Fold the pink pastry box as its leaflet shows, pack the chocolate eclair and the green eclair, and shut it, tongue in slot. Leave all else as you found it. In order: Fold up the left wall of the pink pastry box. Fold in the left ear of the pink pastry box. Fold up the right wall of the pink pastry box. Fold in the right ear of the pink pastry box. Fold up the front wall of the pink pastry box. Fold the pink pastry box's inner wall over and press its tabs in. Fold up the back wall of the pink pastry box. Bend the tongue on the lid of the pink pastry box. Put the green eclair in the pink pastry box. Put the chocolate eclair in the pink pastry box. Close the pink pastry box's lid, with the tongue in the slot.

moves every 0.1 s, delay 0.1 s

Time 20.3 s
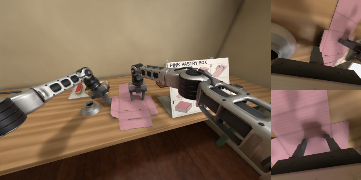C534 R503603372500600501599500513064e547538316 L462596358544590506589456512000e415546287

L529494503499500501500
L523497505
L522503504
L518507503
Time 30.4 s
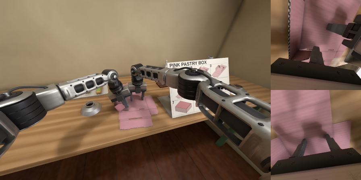C534 R502603372500600501599500513064e546538315 L489598351535594505593465514000e426544291

hold
hold
hold
hold
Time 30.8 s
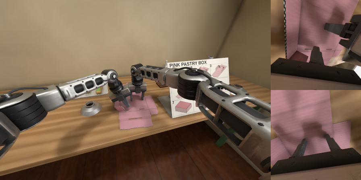C534 R502603372500600501599500513064e546538315 L490598351537593505592463513000e426545291

R499509497
R498506496 L499501499
R491506487 L491500491
R483506477499500500500 L482499481500501500500
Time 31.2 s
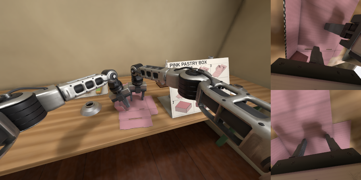C534 R502603371500600501599500513064e547538315 L490598351537593505592463513000e426545291

R479506472499501500500 L477499476
R477506470 L476500475500501500500
R477506470499501500500 L476501475500502500500
R478506470 L477500475
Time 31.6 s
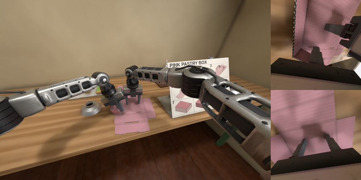C534 R494603361500600501599500511065e549536315 L481598341537593505592463512000e412545285

R480506473499501500500 L479500477
R483506476 L483500481499501500500
R489506484 L490501489
hold
